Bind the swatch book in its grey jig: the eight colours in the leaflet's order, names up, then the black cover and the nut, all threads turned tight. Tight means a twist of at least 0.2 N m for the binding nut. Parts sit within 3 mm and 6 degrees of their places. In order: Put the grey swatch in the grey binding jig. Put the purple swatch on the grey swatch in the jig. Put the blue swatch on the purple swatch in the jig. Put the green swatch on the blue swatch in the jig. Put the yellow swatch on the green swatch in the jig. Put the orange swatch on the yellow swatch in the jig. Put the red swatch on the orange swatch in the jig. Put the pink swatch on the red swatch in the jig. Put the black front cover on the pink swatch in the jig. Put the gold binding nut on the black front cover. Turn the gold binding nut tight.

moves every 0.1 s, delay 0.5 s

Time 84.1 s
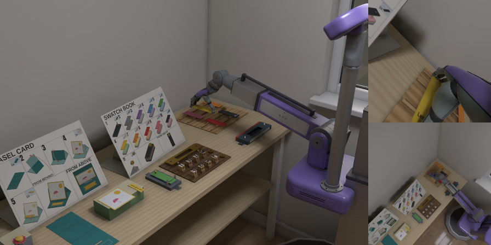C527 R523761808505600503418502557093t514481618i521613614m504613619r488611616l472603597e563715776

R490498444499501499500r500494502
R489499444
R487499444r500497501
R486499446498500500500
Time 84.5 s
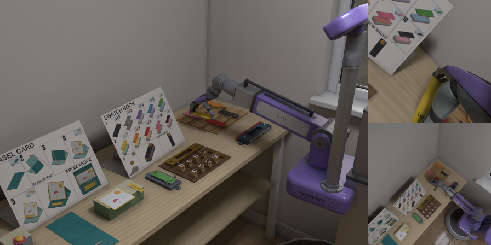C527 R521760787506600502418504557093t514481618i521613614m504613619r488612615l472603597e563714756

R484500446
R483501446498500499500r500498501
R482501447
R480501447
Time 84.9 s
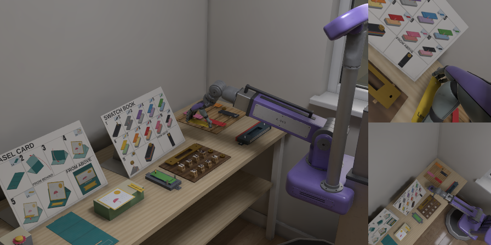C527 R516759761507600502419505558093t515481618i521613614m504612619r488611616l472603597e560713737

R478502448
R477503448
R476503450499500500500
R474503450
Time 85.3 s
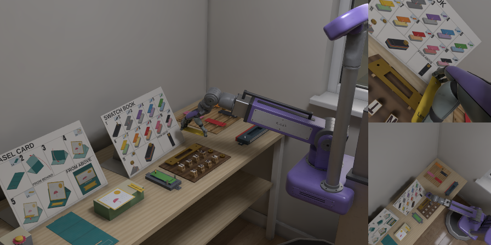C527 R509760739508600500419506558093t515481618i521613614m504612619r488611616l472603597e554713719

R473504451
R473505452499500500500
R471505452
R470505453499500500500t500503500r500497501
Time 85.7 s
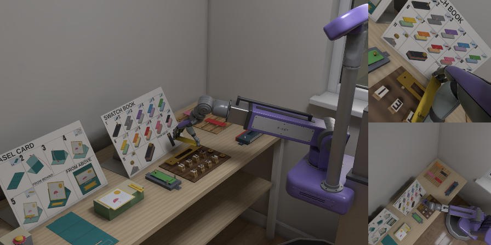C527 R500761717509600500419507558093t514481618i521613614m504613619r488611616l472603597e545714702

R472506458
R477509465
R484512476t497502500i500494502
R493512489
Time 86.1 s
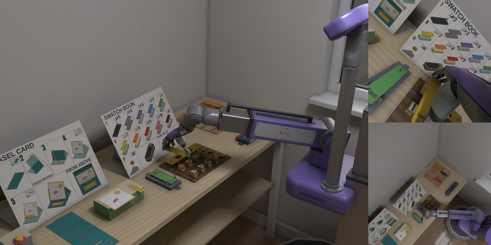C527 R489763697509600500419508558093t514481618i521613614m504613619r488611616l472603597e534715685

R499508498
R502504501499500500500
hold
R501499501
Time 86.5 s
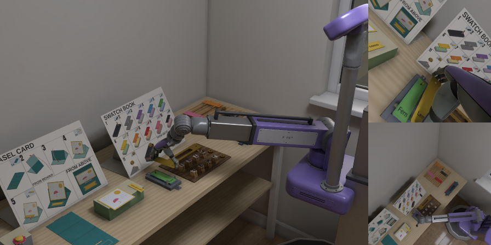C527 R477766679510600499419508558093t516482617i521613614m504613619r488611616l472603597e521717671

hold
hold
hold
R501499501
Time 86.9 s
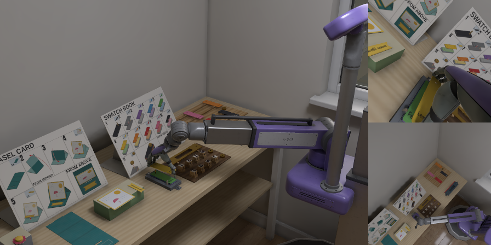C527 R475770676509600499419508558093t515482617i521613613m504613619r488612616l472603597e520720668

R501499502
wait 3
R500506500
R500512500501500500500
R500513500
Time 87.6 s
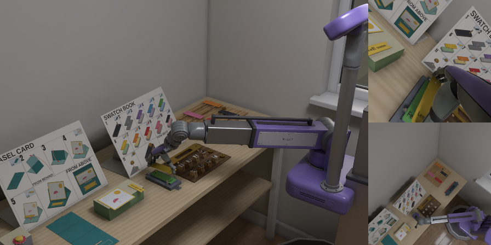C527 R475770677510600498419509558093t515482617i521613613m504613619r488612616l472603597e520720669

R501509500
R501507500
R501505500
R501503500
R501503500
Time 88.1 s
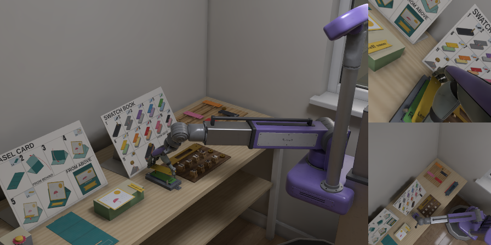C527 R475773677510600499419509558093t515482617i521613613m504613619r488612616l472603597e519723669

hold
hold
R501501501
hold
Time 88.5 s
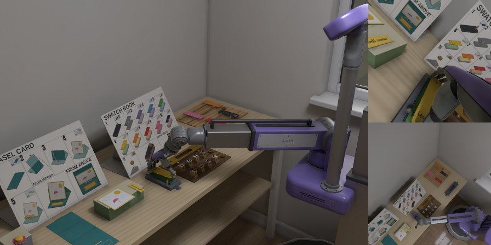C527 R475776677510600500419508558093t515482617i521613613m504613619r488612616l472603597e519726668

hold
hold
R501502500500501503500
R501505500500501505500
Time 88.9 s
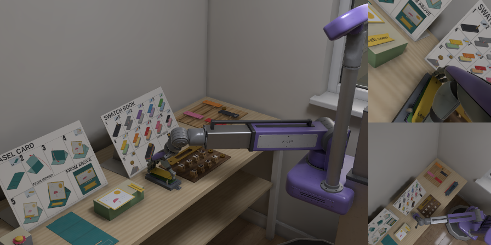C527 R475777677510600500419508558093t515482617i521613613m504613619r487612616l472603597e519726668

R502508500500500506500
R502507501500500506500i500495503m500499501r501497501
R502504501t499500500i500498501m500499500r500499500
Rt500499500i500500499m500500499r500501500
Rt500499499i500501499m500501499r500501500l500501499
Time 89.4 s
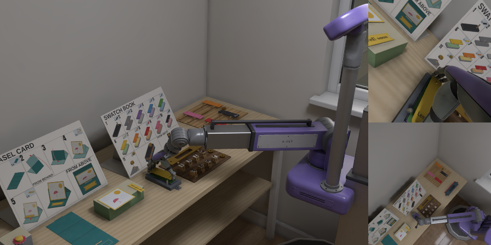C527 R475778677508600499419507559093t515482617i521613613m504613619r487612616l472603597e520727668

Rt498499499i500501499r500501499
Rt499499499i500501499m500502499r500501499l500502499
Rt500497499i500503498m500503498r500503498l500503497
Rt501495498i500504497m500505496r500506496l500505496
